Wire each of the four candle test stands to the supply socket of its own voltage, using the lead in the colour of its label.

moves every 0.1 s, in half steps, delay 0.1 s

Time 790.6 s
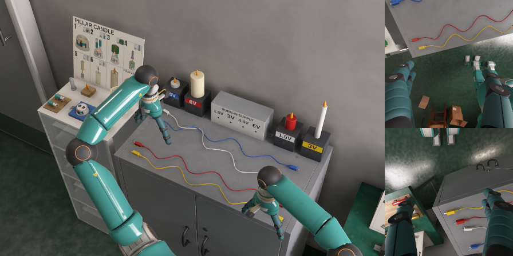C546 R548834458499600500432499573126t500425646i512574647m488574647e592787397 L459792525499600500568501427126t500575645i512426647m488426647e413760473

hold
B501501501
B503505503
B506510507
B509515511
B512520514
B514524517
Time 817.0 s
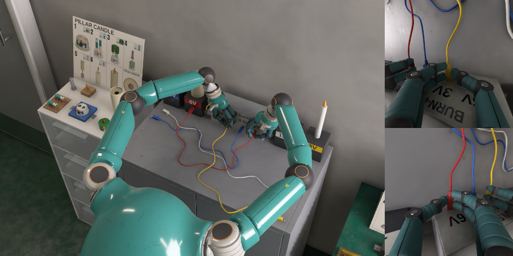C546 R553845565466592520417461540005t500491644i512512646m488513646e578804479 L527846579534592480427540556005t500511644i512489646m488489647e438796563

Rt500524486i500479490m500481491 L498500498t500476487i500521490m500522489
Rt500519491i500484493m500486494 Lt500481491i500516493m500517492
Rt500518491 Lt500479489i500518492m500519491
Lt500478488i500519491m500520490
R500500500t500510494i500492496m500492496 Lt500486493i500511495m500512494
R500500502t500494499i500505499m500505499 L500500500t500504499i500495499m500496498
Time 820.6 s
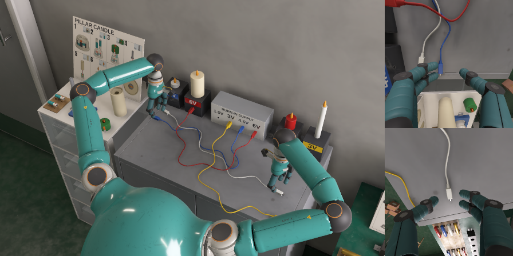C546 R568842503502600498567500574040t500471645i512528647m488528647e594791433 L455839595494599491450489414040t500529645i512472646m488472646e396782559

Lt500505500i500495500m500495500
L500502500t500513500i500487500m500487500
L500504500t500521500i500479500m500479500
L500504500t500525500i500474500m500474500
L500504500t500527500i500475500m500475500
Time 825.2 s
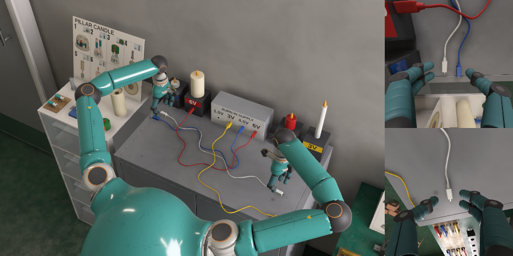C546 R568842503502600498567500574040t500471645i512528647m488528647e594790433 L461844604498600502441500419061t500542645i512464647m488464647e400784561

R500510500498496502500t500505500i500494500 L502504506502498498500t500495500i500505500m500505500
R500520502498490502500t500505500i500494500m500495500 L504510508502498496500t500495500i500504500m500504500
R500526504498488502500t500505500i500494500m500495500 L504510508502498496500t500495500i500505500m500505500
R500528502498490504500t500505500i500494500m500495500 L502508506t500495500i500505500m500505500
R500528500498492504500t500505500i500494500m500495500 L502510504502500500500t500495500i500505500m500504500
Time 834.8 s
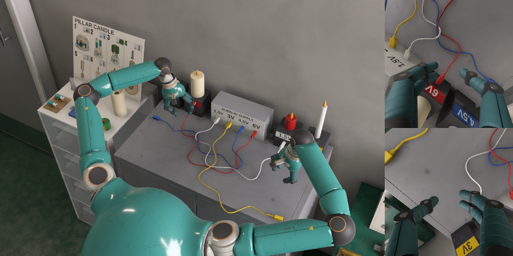C546 R571835507487597520459476588039t500471645i512528646m488528646e595793424 L480836590524597497403524493039t500529645i512472646m488472647e398784561

R480502413486552499500 L431500527495448514500
R480502413486552497500 L433502527495448516500
R480504417484552497500 L433506527495448516500
R483510427484550497500 L437512525495448514500e482492491
R487518441484550497500 L447522522495446516500e492496496
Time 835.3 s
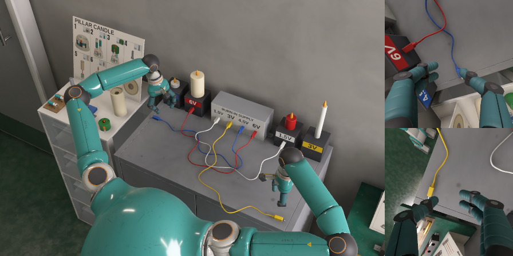C546 R565836484497599511505489599039t500471645i512528646m488528646e591789407 L461836598511599503416511446039t500529645i512472646m488472647e391784558

R490526460484552497500 L465530515495446516500e504502502
R495526478486548497500 L484532507495452514500
R498520492488538497500 L496522504495460512500
R500514498492526498500 L500514502498474508500
L500506500
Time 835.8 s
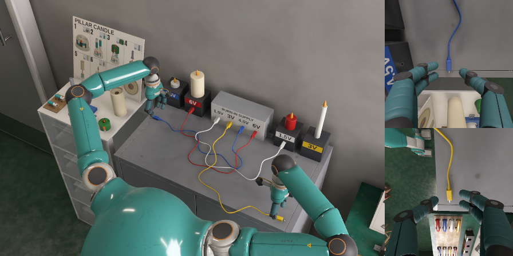C546 R564841476502600500543499590039t500471645i512528646m488528646e591789406 L454843600499600501444500417039t500529645i512472646m488472647e392784558

L500500500500498500500
R500500500500500500500
hold
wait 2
R500500502
hold
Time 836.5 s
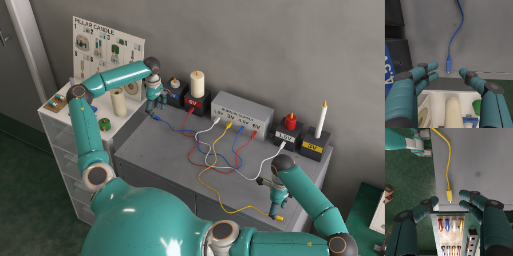C546 R564842476502600498547500588039t500471645i512528646m488528646e591790407 L454843600498600501448500414039t500529645i512472646m488472647e393784559

hold
hold
R500508500500496500500t500505500i500496500m500495500 L500510500500498500500t500495500i500504500m500505500
R502520498500494500500 L500522500
R504526498498492502500i500496500 L500528500500498500500t500495500i500504500m500505500
R502528500498492502500t500504500i500496500m500496500 L500528500502498500500t500495500i500504500m500505500
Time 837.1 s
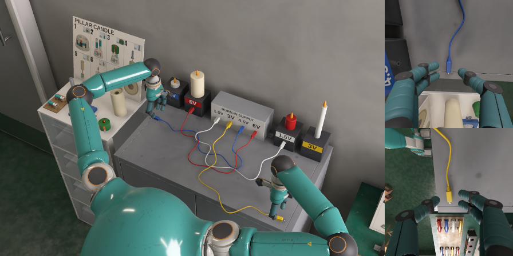C546 R564844476502600499546500589035t500474645i512526646m488526646e591790407 L454845600498600501449500414035t500526645i512473646m488474647e392785559

R500528500t500504500i500496500m500496500 L500528500t500495500i500504500m500505500
R500524498t500504500i500496500m500496500 L500526500t500495500i500504500m500505500
R500518498t500504500i500496500m500496500 L500520500t500495500i500504500m500505500
R500512500t500504500i500496500m500496500 L500512498t500495500i500504500m500505500
Rt500504500i500496500m500496500 L500506500t500495500i500504500m500505500
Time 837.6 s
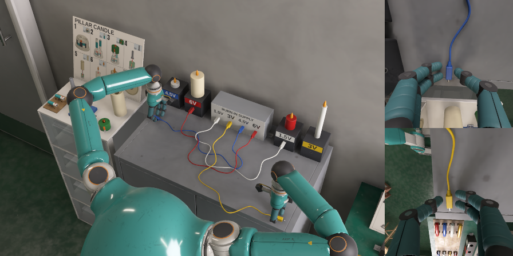C546 R564851475501600497542502591023t500480645i512520646m488520646e592791407 L454852601498600502450500414021t500519645i512479646m488481647e392787560

R500502500t500504500i500496500m500496500 Lt500495500i500504500m500505500
R500502500500498500500t500504500i500496500m500496500 Lt500495500i500504500m500505500
Rt500504500i500496500m500496500 Lt500499500i500504500m500501500
R500502500500500500500t500504500i500496500m500495500 Lt500501500i500504501
Rt500499500i500496500m500501500 Li500501500
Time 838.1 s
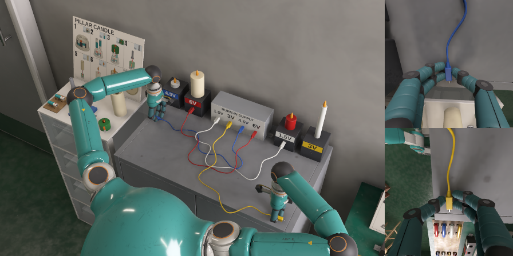C546 R564852476502600498541501591011t500486645i512514646m488514647e592791407 L454853600498600502450500414010t500513646i512485646m488487647e392787560

Ri500496501m500501500 Lt500488495i500507497m500510496
R500500498t500507497i500497499m500495498 L500500500t500477488i500515493m500518492
R500494498t500519491i500489495m500485494 L500494500t500470482i500521489m500524488
R502488500500498500500t500528485i500481490m500478490 L502486500t500477487i500517492m500520491
R504474506504488500500t500522489i500484492m500482492 L500482500502512496500t500481491i500514494m500517493
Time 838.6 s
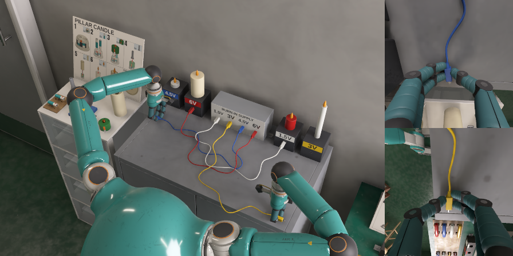C546 R564851475502600498542501591008t500487645i512512647m488513646e591791406 L454853600498600502450500414006t500511644i512487646m488488646e392787560

R507462512508474502500t500519490i500486493m500484493 L500482500502528492500e486494493
R521458531510462502500t500518491 L500484502502540490500t500481490e480496491
R534464550512454505500t500520490i500485493m500482492 L500484502505548488500e478498491
R541480564514450505500 L502484504505554486500
R545494570516450505500t500521489i500484493m500481492 L502484506505554484500
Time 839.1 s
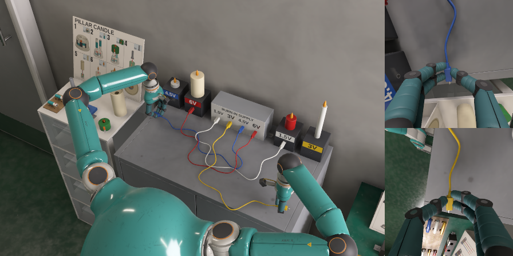C546 R569842482499600505516495599005t500490644i512512646m488513646e591790407 L455848601506600503428506431005t500510644i512487646m488488647e388786558

R547502572516450503500t500522488i500482492m500480491 L504486508505554484500t500478488i500516493m500520491
R549504572516450503500t500524486i500481491m500478490e508506538 L506488510505554486500t500479489m500519492
R549504572516448503500t500526484i500479489m500476488 L507490512505554486500t500481490i500514494m500517492
R549502572516448503500 L509492512505554486500
R547504570514450503500i500479490 L509496514505552486500e504504502
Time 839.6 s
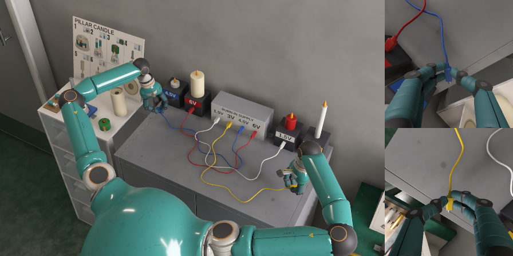C546 R580842499491598515475483595005t500490644i512512646m488513647e594793417 L456845603519598501406518470005t500510644i512487646m488488647e385788557

R549502572514450503500 L509498514505554486500
R549504572516448503500 L509500514507554484500
R547504572516448503500 L511502515507554484500
R539504564516450503500 L509504514505554486500
R532506551514452503500 L509504514505552486500
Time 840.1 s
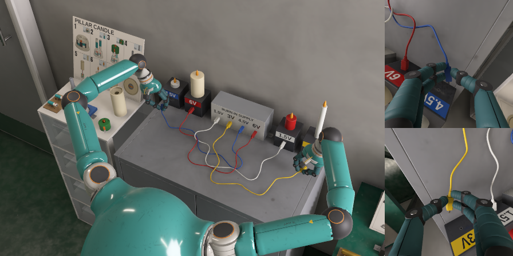C546 R594843521476595521432468566005t500491644i512512646m488513647e596799434 L459844606531595491408532524005t500510644i512487646m488488647e387791559

R524506537512458503500 L509506514505544488500
R517502527510466502500 L509506512504536490500
R511500517506482500500 L508506510502520496500
R506500508 L508502508
R504500504
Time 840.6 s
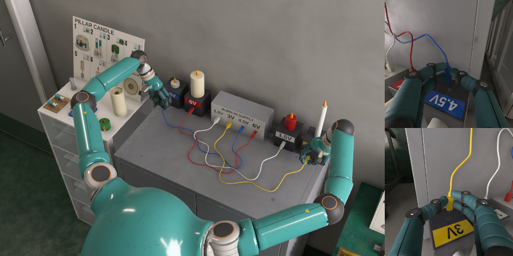C546 R599844530466592521416460537005t500491644i512512646m488513647e594803448 L462846610535592481426539555005t500510644i512487646m488488647e394795563

hold
hold
hold
R502502502500498500500 L500502504502506498500e504496500
R506502506500496500500 L500502510504512498500e512496503
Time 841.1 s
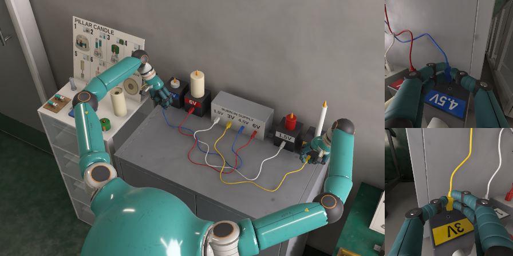C546 R600844531466592521416461537005t500491644i512512646m488513647e594803449 L462846610534592481426539555005t500510644i512487646m488488647e395796563

R506502508 L503500512504508498500
R506500508 L505500512
R506500508 L506500510
R506500510 L506500508
R506500510 L506500510
